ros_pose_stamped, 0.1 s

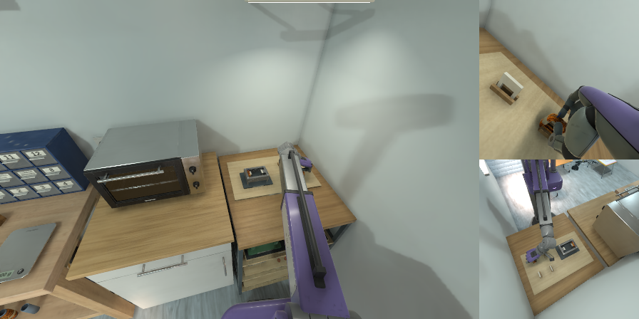R 740 -262 49, -7 -14 -99, 12 -98 13, 0, tips 18 34 104, 19 59 104, 6 36 86, -9 31 77, -18 32 69. Base. Camera 41 163 787, 75 -6 -66, -8 -100 0
pose: {position: {x: 0.7400, y: -0.2624, z: 0.0491}, orientation: {x: 0.995, y: 0.057, z: -0.039, w: 0.066}}
gripper: {position: 0.0000}
thumb: {thumb_x: 0.0177, thumb_y: 0.0343, thumb_z: 0.1036}
index: {index_x: 0.0189, index_y: 0.0588, index_z: 0.1037}
middle: {middle_x: 0.0063, middle_y: 0.0357, middle_z: 0.0857}
ring: {ring_x: -0.0086, ring_y: 0.0312, ring_z: 0.0774}
little: {little_x: -0.0181, little_y: 0.0323, little_z: 0.0694}
base: {forward: 0.0000, left: 0.0000, turn_left: 0.000}

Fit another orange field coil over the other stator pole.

pose: {position: {x: 0.7399, y: -0.2620, z: 0.0510}, orientation: {x: 0.995, y: 0.057, z: -0.039, w: 0.066}}
thumb: {thumb_x: 0.0177, thumb_y: 0.0393, thumb_z: 0.1016}
index: {index_x: 0.0199, index_y: 0.0538, index_z: 0.1007}
middle: {middle_x: 0.0063, middle_y: 0.0337, middle_z: 0.0817}
ring: {ring_x: -0.0087, ring_y: 0.0307, ring_z: 0.0742}
little: {little_x: -0.0162, little_y: 0.0316, little_z: 0.0660}
base: {forward: 0.0003, left: 0.0000, turn_left: 0.000}
